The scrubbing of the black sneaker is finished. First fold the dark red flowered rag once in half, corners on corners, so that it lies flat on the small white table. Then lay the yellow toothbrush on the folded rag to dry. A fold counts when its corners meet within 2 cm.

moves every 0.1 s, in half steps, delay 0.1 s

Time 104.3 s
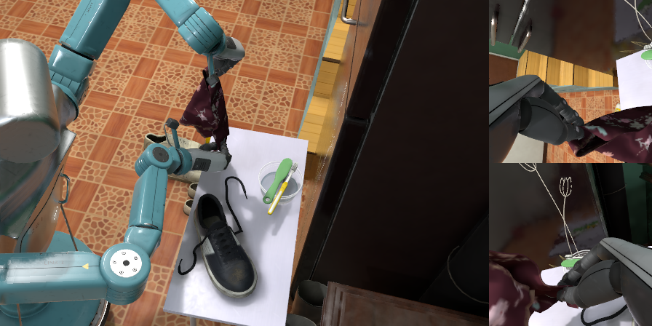C552 R500755464524548584593513466000t515539625i522548625m506548626e457727361 L496709485472592528417491445000t514462625i522452625m504453626e441662515

R493494497488490493500 L493508517495524496500
R493494497488490493500e505492493 L495510517496524494500
R491494496488492493500e502500494 L493510517496524494500
R489490496487490490500e500500494 L492512520495524496500
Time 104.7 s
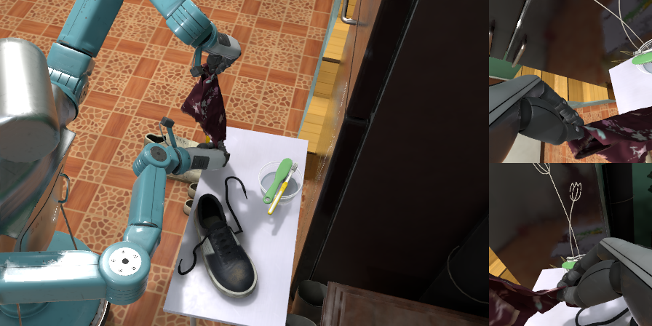C552 R498754463521555581596505471000t514539625i522548625m506548626e458725359 L495711489480594529408493461000t514462625i522452625m504453626e436669524

R487488495483488489500e502490494 L491514522494524498500
R486488497481486488500 L491516524494524500500
R486490499481486488500 L493518523494524500500
R485488501483486489500 L491518522494524500500
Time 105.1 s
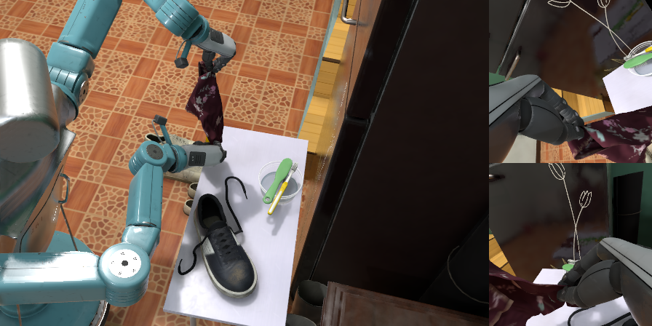C552 R495752462519563576598495480000t514539625i522548625m506548626e459721358 L493714493487595527403493478000t514462625i522452625m504453626e432682533

R483488500483486489500e501484498 L491518522494524500500
R485488501481486488500e500496500 L491518522494524500500
R485488501481486488500 L491518522494524498500
R482488502481486488500 L492520520494524498500
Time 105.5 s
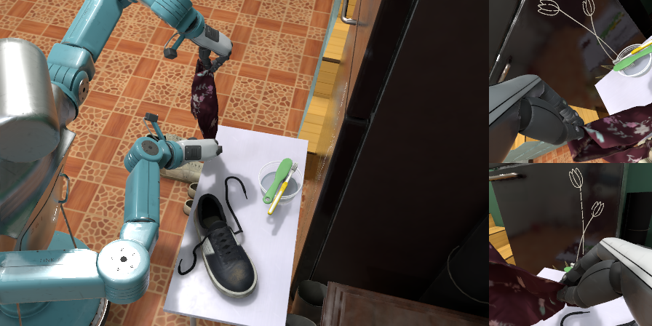C552 R492750462518571568598484491000t514539625i522548625m506548626e459718358 L492718498492597525400493496000t514462625i522452625m504453626e430699539

R482488502483486489500 L492520520494524500500
R485488501483486489500 L492520520494524500500
R485488501481486488500 L492522520494524500500
R484488502480486490500 L492522520494524500500e498582493
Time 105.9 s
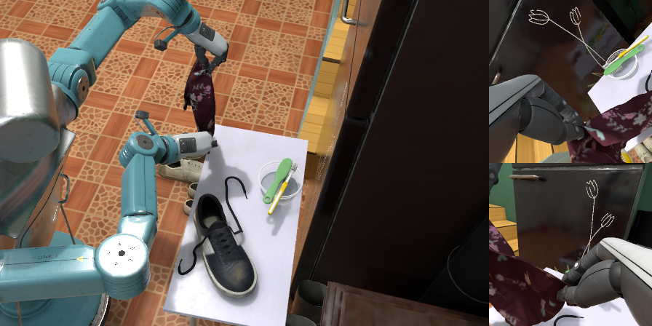C552 R488748462517578561597476503000t514539625i522548625m506549626e459712359 L490722502498598521401495514000t514462625i522452625m504453626e430719540

R484488502480488490500e500486506 L490522520494524500500e490566492
R484488502483488489500e500500506 L491522518494524500500e483550495
R484490502483486489500e500494506 L493522517493526502500e480538496
R486488503483486489500e497480507 L493522517494524504500e479528498
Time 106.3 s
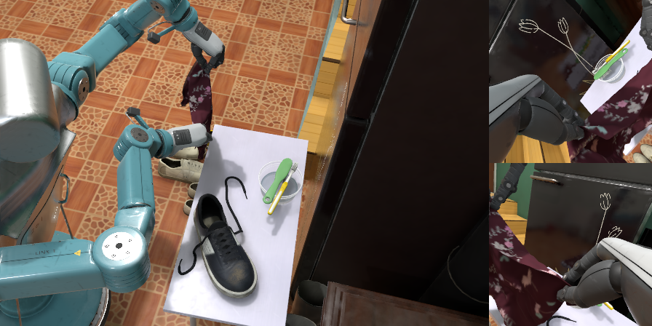C552 R485746462519584551594470516000t514539625i522548625m506549626e459710360 L489727506502599516405497531000t514462625i522452625m504452626e427731538

R485488505481486488500 L492522514494524504500e477524499
R485488505481486488500 L492522514494524504500e477520499
R485490505483486489500 L494524515492524503500e477518499
R485488505483486489500 L494524515493524502500e482520497
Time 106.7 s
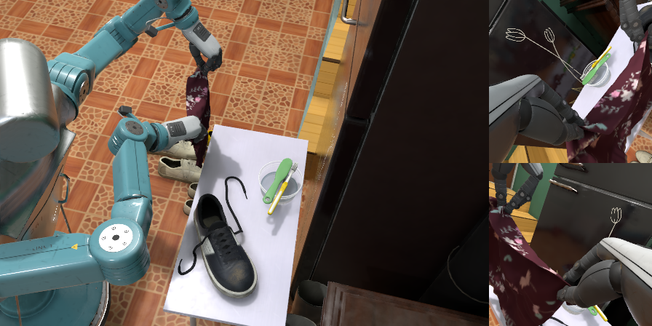C552 R482743462521588542589465529000t514539625i522548625m506549626e458704362 L487732509501599511412496548000t514462625i522452625m504452626e423735538

R485490505481486488500 L492524514493524502500e487522495
R485490505481488488500 L493526512494524504500e486516497
R485488505483488489500 L493524512494524504500e480508501
R485488505483486489500 L493524512492524503500e485506501
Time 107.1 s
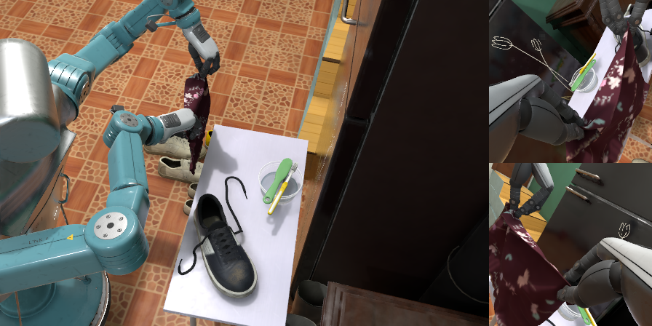C552 R479741463525591532582462542000t514539625i522548625m506549626e457698365 L486737511501600506422497563000t514462625i522452625m504452626e420738538

R486490503482486491500 L493524512493524502500e490510498
R488492504484490492500 L496520511495520502500
R490494503488492493500 L496516509497516501500
L498508506497508501500
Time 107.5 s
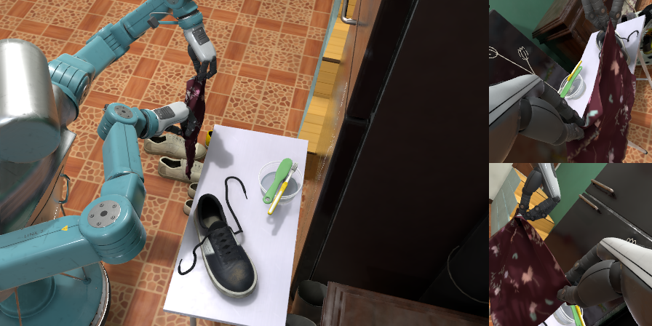C552 R476740464529593524576463553000t514540625i522548625m506549626e456694367 L485741514500600501433500574000t514462625i522452625m504452626e418740537

R498498499
hold
hold
hold
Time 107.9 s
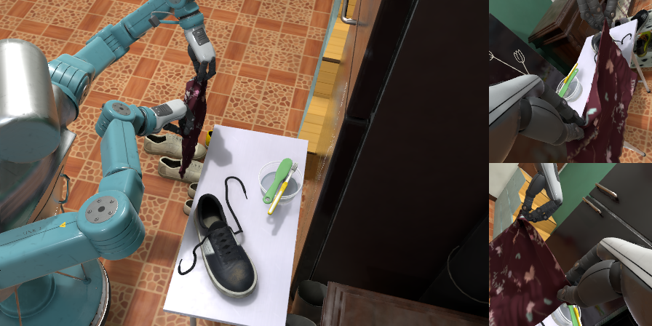C552 R476739464530593522575463555000t514540625i522548625m506549626e455693367 L484742514500600500435500576000t513462625i522452625m504452626e418740537

hold
hold
hold
hold
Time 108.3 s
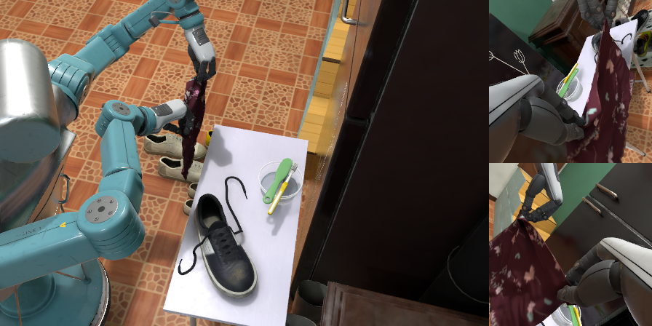C552 R476739464530593522575463555000t514540625i522548625m506549626e455693367 L484742514500600500435500576000t513462625i522452625m504452626e418740537

hold
hold
hold
hold
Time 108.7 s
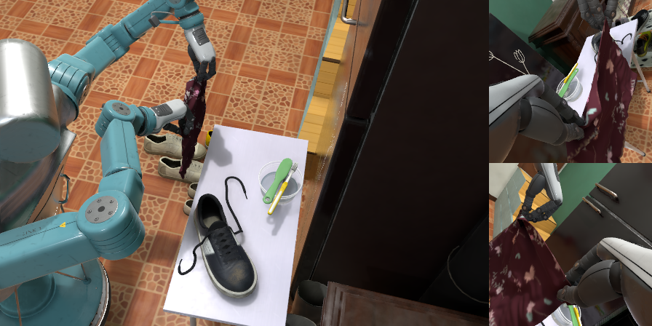C552 R476739464530593522575463555000t514540625i522548625m506549626e455693367 L484742514500600500435500576000t513462625i522452625m504452626e418740537

hold
hold
hold
hold
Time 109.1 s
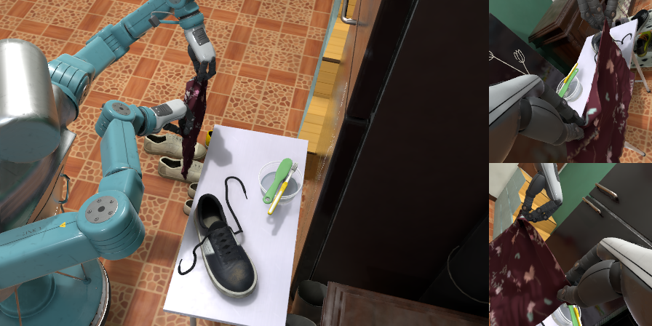C552 R476739464530593522575463555000t514540625i522548625m506549626e455693367 L484742514500600500435500576000t513462625i522452625m504452626e418740537

hold
hold
hold
hold
R510502495501498498500 L510516495
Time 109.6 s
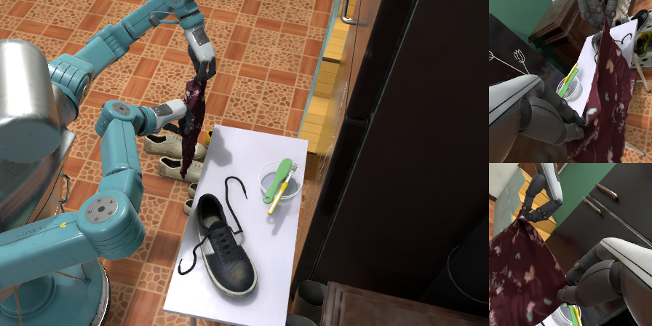C552 R476739464530593522575463555000t514540625i522548625m506549626e455693367 L484742514500600500435500576000t513462625i522452625m504452626e418740537

R522504493501496496500e509522482 L521532489502500501500
R530508490504494495500e513538477 L529540486
R533512492504494495500e511534477 L533540487
R538520491e508526480 L536538490
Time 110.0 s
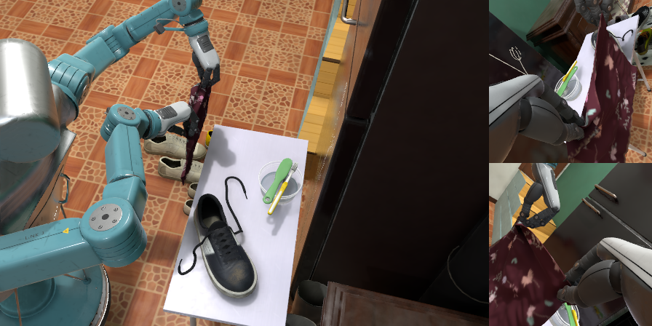C552 R480740463531592525572460557000t514540625i522548625m506549626e457698363 L489748512499600500435499576000t513462625i522452625m504452626e418740537

R543526493e508536486 L540536492
R546530492e508548486 L544534491
R547530490e507546488 L546532492
R547528490e504542489 L548528493
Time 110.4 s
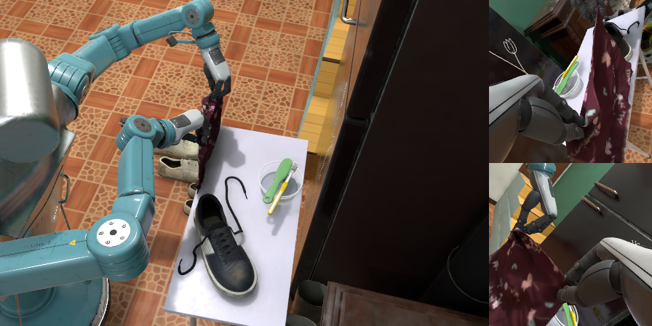C552 R489746461532591525571459557000t514540625i522548625m506549626e459706361 L497756510499600500435499576000t513462625i522452625m504452626e422738538

R549528491e502544490 L548526493
R550526492e501536492 L549524491
R549526491 L550526492
R549528491 L550526492
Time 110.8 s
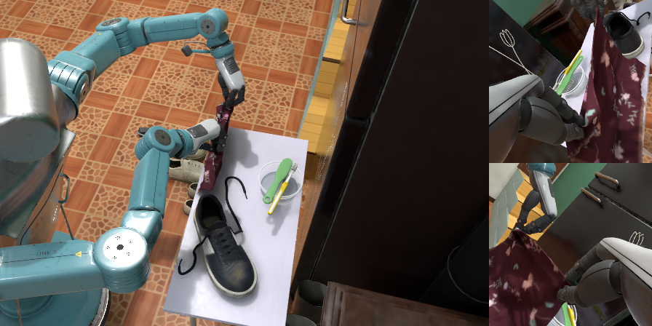C552 R499751460532591525571459557000t514540625i522548625m506549626e459713360 L507761508499600501435499576000t513462625i522452625m504452626e427730539

R549528491e498528499 L547526495e533468498
R549528491e497540501 L546528497e536492490
R546530492 L546530497e540520481
R542528493 L543526495e537532478
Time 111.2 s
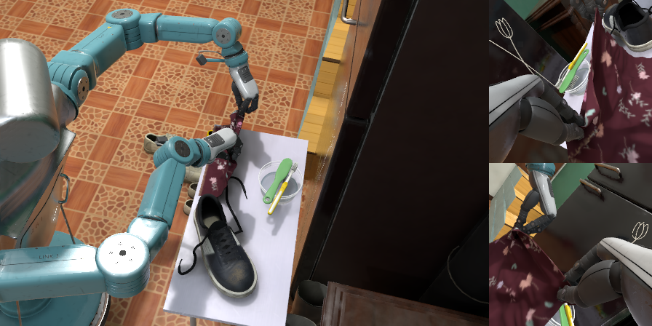C552 R509757458532591525571460557000t514540625i522548625m506549626e459719361 L516767507499600501435499576000t513462625i522452625m504452626e435728537

R533522493 L534520494
R521514495 L520512497
hold
L500500500
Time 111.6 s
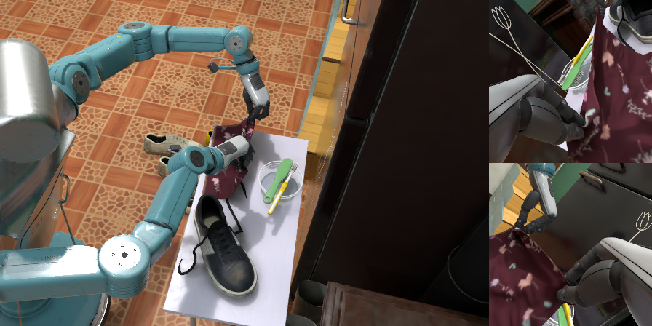C552 R514761457532591525571459557000t514540625i522548625m506549626e458721362 L522771506499600500435499576000t513462625i522452625m504452626e439732534

L500500500
hold
hold
hold
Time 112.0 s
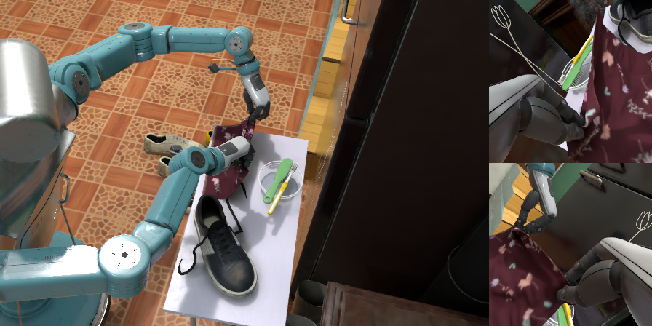C552 R514761457532591525571459557000t514540625i522548625m506549626e458721362 L522771506499600501434499576000t513462625i522452625m504452626e439732534

R507512498 L509508499
R514526497 L516516498499502497500
R516536498 L521524495
R514536497500498500500e493532506 L520528497
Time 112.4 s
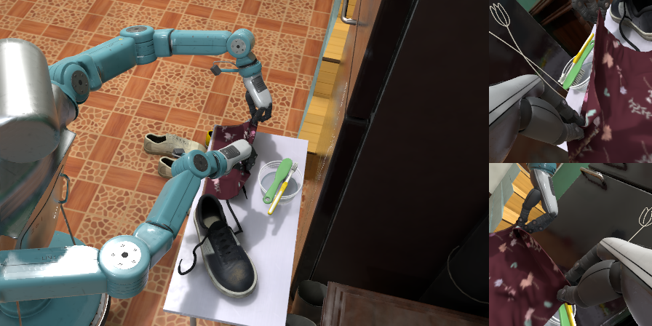C552 R517765457532591525571459557000t514540625i522548625m506549626e458723362 L525774505500600500435500576000t513462625i522452625m504452626e442735532

R511532498e492536505 L516526498
R509526499e494530504 L513522499
R504514500e497516503 L507514498
Re497506501
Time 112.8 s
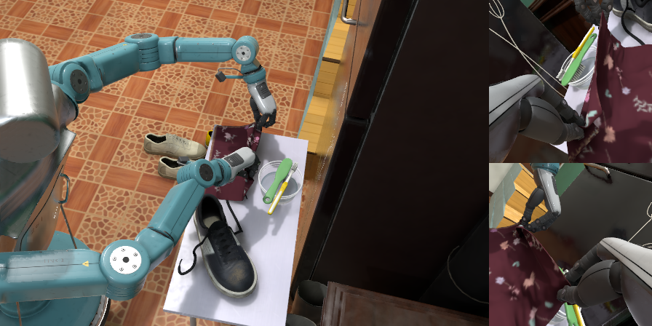C552 R518771456531591526571459558000t514540625i522548625m506549626e456729363 L528778505500600500435500576000t513462625i522452625m504452626e444738529

hold
hold
R500502500
hold
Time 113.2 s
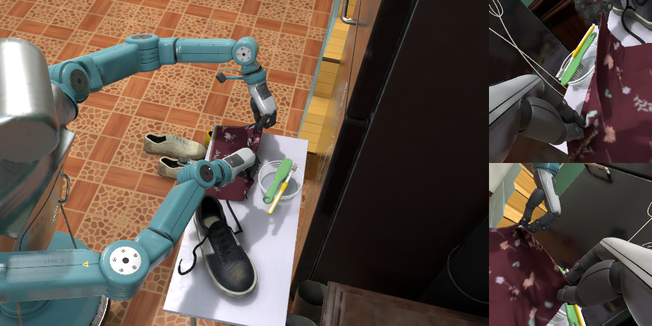C552 R519771456531591526571459558000t514540625i522548625m506549626e456729364 L528778505501600500435500576000t513462625i522452625m504452626e444738529

L500498500502500501500
R496502500 L496500500507502503500
R490506503 L491502501513504505500
R486510503 L486502503517504507500
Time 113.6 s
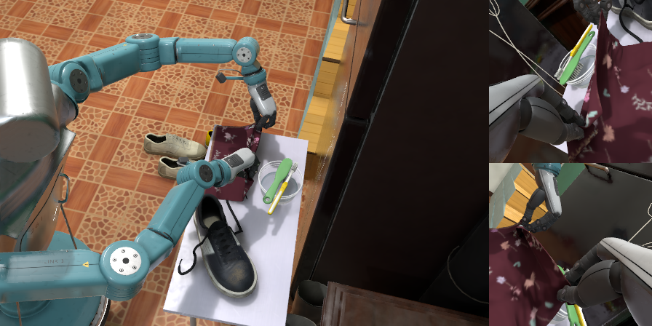C552 R518771457531591526571459557000t514540625i522548625m506549626e456730363 L527778505499600505436496577000t513462625i522452625m504452626e444737529

R486510503 L484504502519504507500
R486510503 L486504503521506506500
R486510503499500502500 L487504501521506506500
R486510503 L486502503520504508500
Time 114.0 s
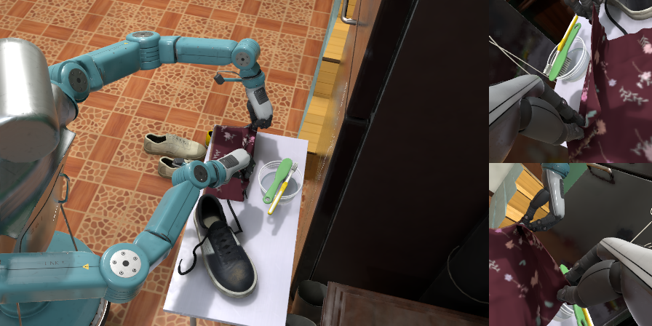C552 R515773457531592526571460557000t514540625i522548625m506549626e456732363 L524779506495598519439482577000t514461625i522452625m504452626e445736530

R486510503 L484504502520504508500
R486510503498498499500 L484504502520506508500
R487510501 L485506501520506508500
R486512503 L485506501520504508500
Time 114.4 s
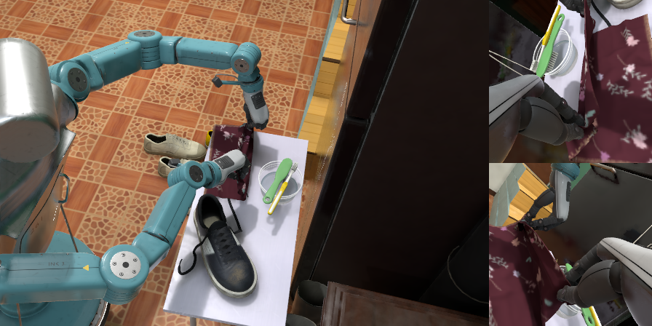C552 R512775458531592525571460558000t514540625i522548625m506549626e455733363 L520780507490594533444467576000t514461625i522452625m504452626e446735529

R486514503499500502500 L484506502521504506500
R483516504 L477510504521506506500
R481520505499498504500 L469514507522506504500
R481522505 L467516508522506504500
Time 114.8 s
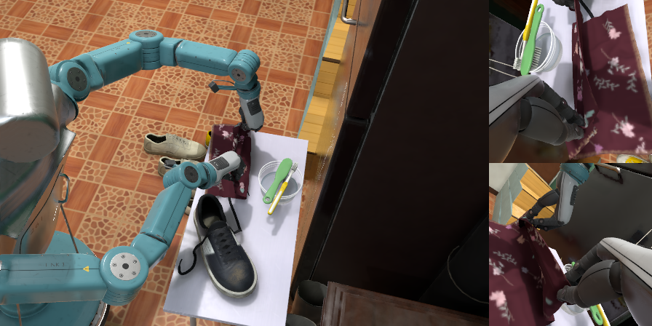C552 R508779459529592525571462559000t514540625i522548625m506549626e455735363 L515781508488587548448454571000t514461625i522452625m504452626e446734530

R482522508497498501500e492520505 L467518508522506504500
R482524508497498501500e489530506 L467518508522506504500
R483524506497498503500e489528506 L465520508523506502500
R483526504e492520505 L464520510523506502500
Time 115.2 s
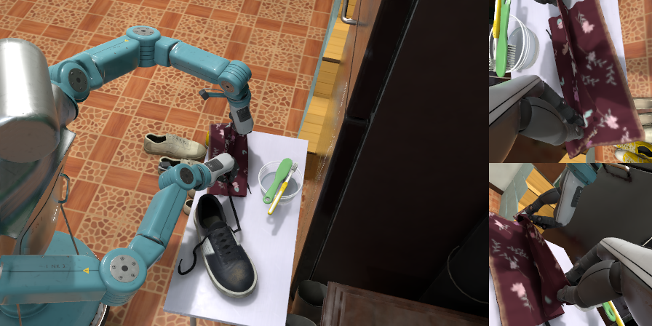C552 R504784461528593524571464560000t514540625i522548625m506549626e453740365 L508785510488578561452442565000t514461625i522452625m504452626e443734531

R483524506497500501500 L466518510520506504500
R485522505499500502500 L471518508517506505500
R489518502499500504500 L477514508514504503500
R494510498 L485508505510502502500
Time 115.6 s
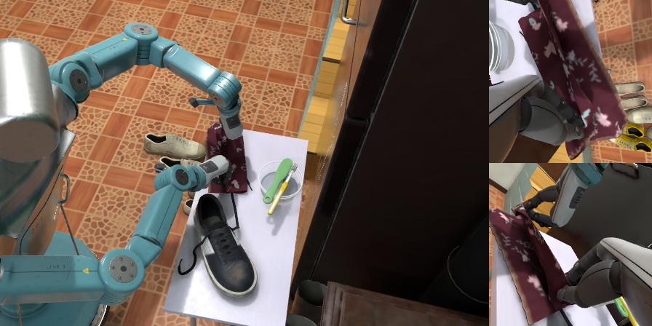C552 R501788462526594523572465561000t514540625i522549625m506549626e451743366 L503788511490570571455433559000t514461625i522452625m504452626e441733533

hold
hold
hold
hold
R507494494499500497500 L508496501494500500500
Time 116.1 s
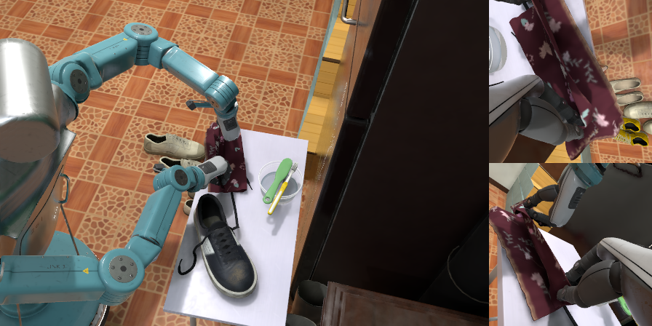C552 R500789462526594523572466561000t514540625i522549625m506549626e451743366 L502788512490568572456432558000t514461625i522452625m504452626e441733533

R513488490 L516492498486500499500
R516482487501500498500 L521488495482500497500
R516480487501502498500 L521488495482498497500
R516480487501502498500 L522488493479498498500
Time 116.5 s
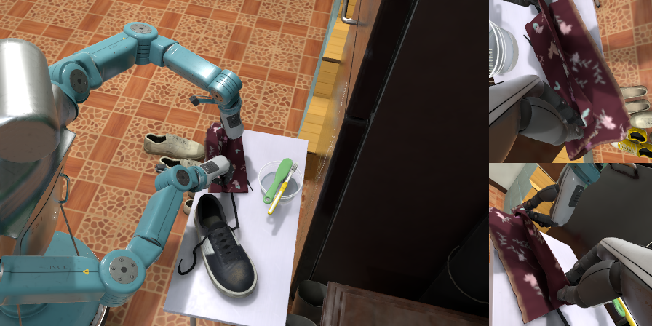C552 R503786461527593523571464560000t514540625i522549625m506549626e452741365 L505786510490576564454439565000t514461625i522452625m504452626e441733533

R516480487 L522488493479498498500
R517478485501500498500 L523488492479498498500
R516478487501502496500 L523488492480498496500
R518480488 L524488492480498496500
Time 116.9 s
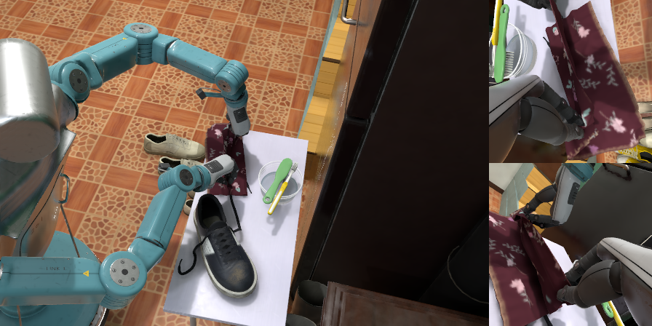C552 R506782458529593524571463559000t514540625i522549625m506549626e453739363 L510784508490584553453449572000t514461625i522452625m504452626e442733532

R518480488 L524488494479498498500
R518480488501500498500 L523488492479498498500
R516480487501502498500 L523488492480498496500
R518478488501502498500 L524490492480500496500
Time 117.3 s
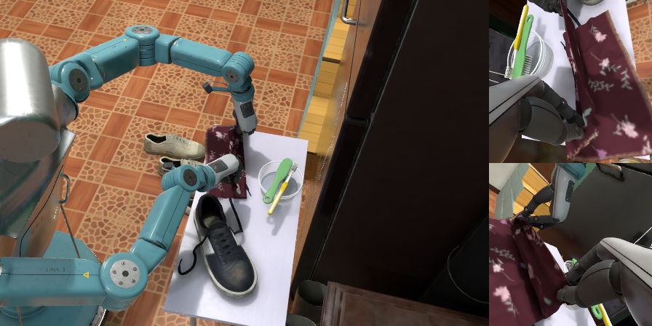C552 R509778456530592524571462559000t514540625i522549625m506549626e455737361 L514782505491591540451461578000t514461625i522452625m504452626e444734531

R518478488 L525492490480500496500
R520480488500502500500 L525492490480498496500
R520480486 L525490490481498495500
R520480486500504500500 L527492491479498494500
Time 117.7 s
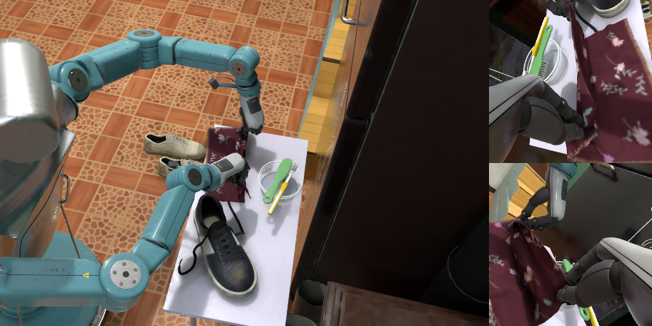C552 R513773454531592524572461558000t514540625i522549625m506549626e456734360 L519780503493596527449473582000t514461625i522452625m504452626e445735529

R520480486 L528494489479498494500
R521482489500502500500 L526494489481498495500
R521480489499502502500 L526494489481498495500
R520480488499504502500 L525494490481498495500
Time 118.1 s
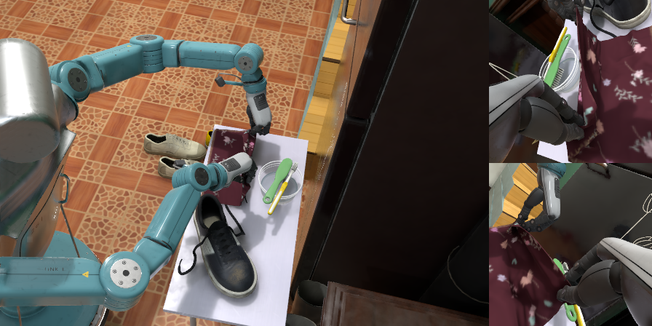C552 R517770451531592523574462556000t514540625i522549625m506549626e457731359 L525779500496599513447487584000t514462625i522452625m504452626e448738527

R520480488 L525496490483498495500
R519484490 L523496492485498494500
R514488491500502500500 L518496492487498495500
R508492495 L510498495493500497500
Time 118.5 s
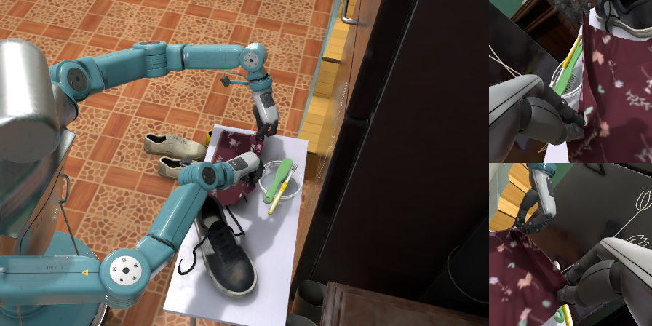C552 R521766449531593522575462555000t514540625i522549625m506549626e457728359 L530778497499600501446499584000t514462625i522452625m504452626e450740525

R503496497
hold
hold
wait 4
R492516503499504502500 L504510500500504500500
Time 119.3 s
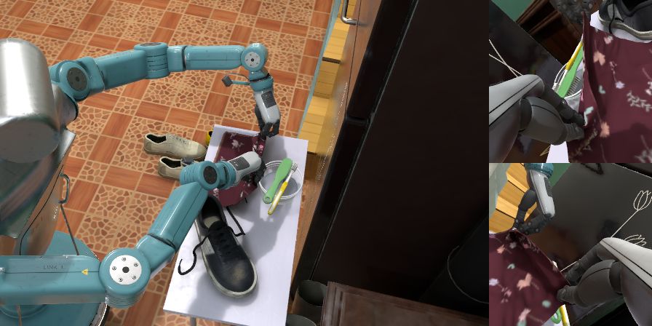C552 R521766449531593522575462554000t514540625i522549625m506549626e457728359 L530778497500600500446500584000t514462625i522452625m504452626e450740524

R484532507499508502500 L509522499500510500500
R479542509499512502500 L510528497500514500500
R475542510499512504500 L505524498500516500500
R470538512497510503500 L496520500504514500500
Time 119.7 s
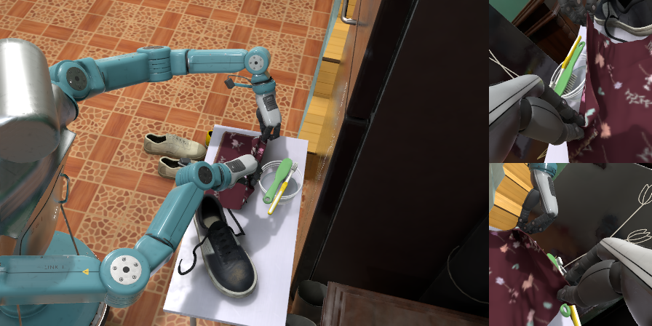C552 R518772450531593519579464550000t515540625i522549625m506549626e456732361 L532782497500600500452500588000t514462625i522452625m504452626e453742521

R466536515496510505500 L490518503510512497500
R464534514496508505500 L485516505511512498500
R464532514498508506500 L483512506511512498500
R470528512499506504500 L481510505513508501500
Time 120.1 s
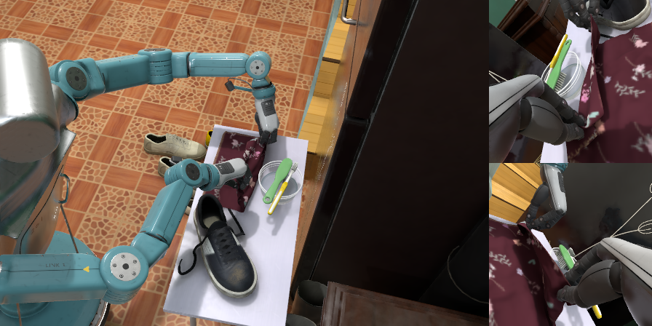C552 R511780453529595515583467545000t515540625i522549625m506549626e454737365 L530786498501600506461495592000t514462625i522452625m504452626e452742522

R476520508499504504500e491518512 L483508504514506501500
R481516505499502504500 L486506503514502501500
R485512505 L487504501517500500500
R488510504497500501500 L487504501517500500500
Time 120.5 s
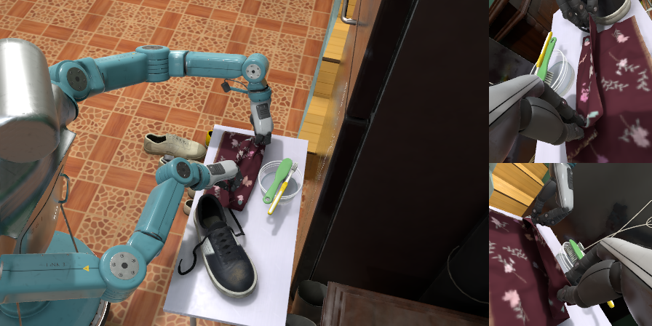C552 R506784454527595514585470543000t515540625i522549625m506549626e452739367 L526787499501599516464485592000t514462625i522452625m504452626e450741524

R489510502 L487504501516500502500
R489512502499500502500 L487504501516500502500
R489512502499500502500 L487504501516500502500
R489510500499500504500 L487504501517500500500
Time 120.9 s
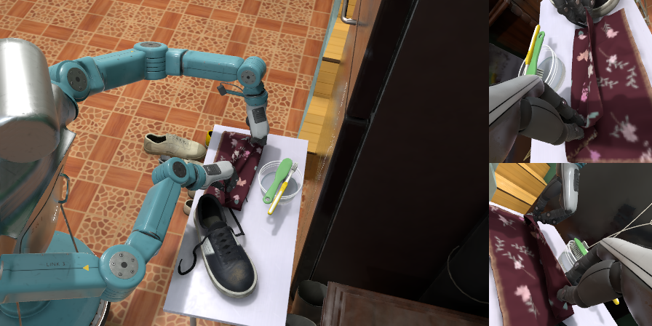C552 R504786455526596513585471543000t515540625i522549625m506549626e452741367 L523788500500596528464474590000t514461625i522452625m504452626e449740525

R489510502 L487504501517498500500
R489512502 L487504501516498502500
R487512501499500502500 L489502502516500502500
R487510501 L489502502516500502500
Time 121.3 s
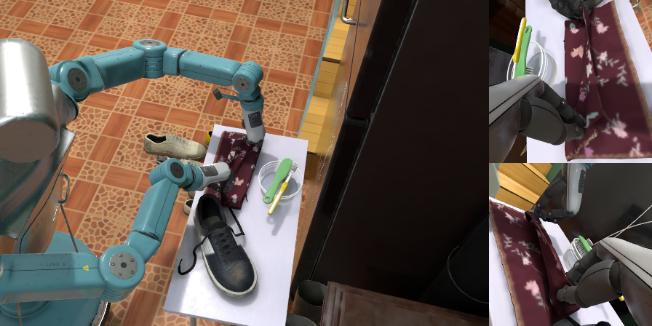C552 R502789455525596512586473544000t515540625i522549625m506549626e451742367 L520789500499592540463463585000t514461625i522452625m504452626e448740526

R489510502499500502500 L487504501516500502500
R491510501 L489504502516500502500
R491508501499500502500 L490504503514500501500
hold
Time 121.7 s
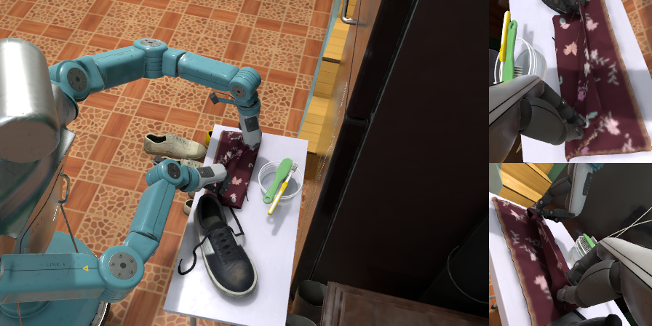C552 R499791456523596512586474544000t515540625i522549625m506549626e451743368 L518789501498587550464453580000t514461625i522452625m504452626e449739526

hold
hold
L500500500
R500502500 L497500501
R496504500 L487506506504498501500
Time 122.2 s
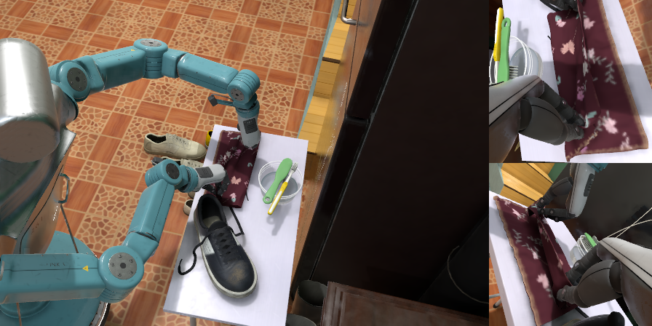C552 R499791456523597512586474544000t515540625i522549625m506549626e451743368 L517789501498586552464451579000t514461625i522452625m504452626e448739526

R491508501497498501500 L475510510508496501500
R489510502 L469512509508496501500e482486519
R489510502499498502500 L469512509506498502500
R491508501 L474512511501498503500
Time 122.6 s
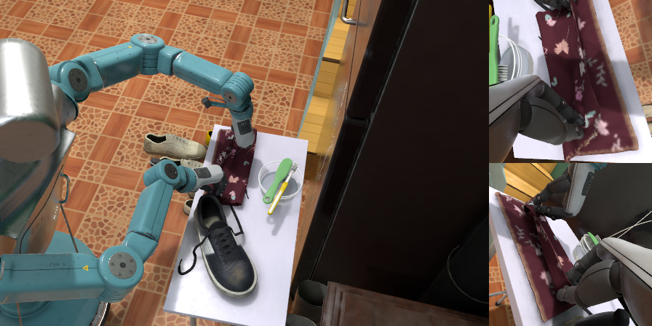C552 R497793456522597511586475545000t515540625i522549625m506549626e450744368 L512791503496583556463447576000t514461625i522452625m504452626e445737529

R494506500499498502500 L479508509497496501500
R496504500 L486506508487494499500
L493504506477494498500
R498502499 L495504507472494495500
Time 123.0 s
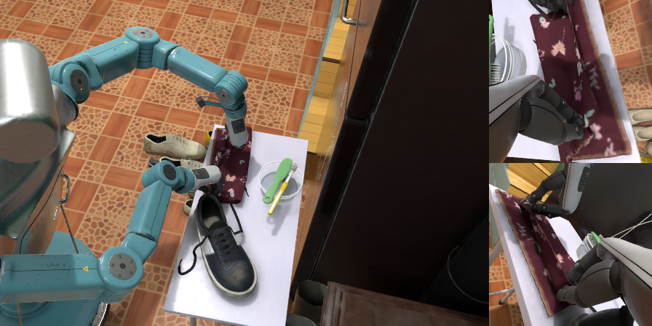C552 R496794456521597511586476546000t515540625i522549625m506549626e450744368 L508793504494587549460453579000t514461625i522452625m504452626e441734532

R498502499 L495502507470494495500
R498502499 L497502507468494494500
R498502499 L497504507468494494500
R498502499 L497504507468494494500
